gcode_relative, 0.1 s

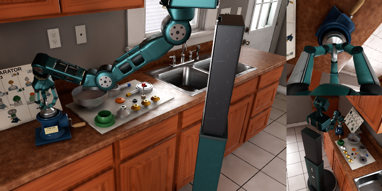R 648 132 171, 1 0 -100, -76 65 0, 8, tips 0 -12 150, 11 6 150, -11 6 150. Base. Camera -74 959 752, 26 -85 -46, -96 -29 1

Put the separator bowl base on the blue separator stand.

G91 G1 X0.5 Y-1.3 Z3.5 A0.1 B0.1 C0.0 S27.6
M100 (base) 0.0 0.0 0.1
